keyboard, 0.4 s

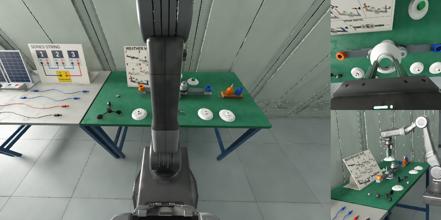R 61 372 637, -1 100 0, 100 1 -1, 46. Base. Head 0 50. Camera 588, 0 77 64, 100 0 0

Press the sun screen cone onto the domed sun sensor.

> d61 f29 s7 x10
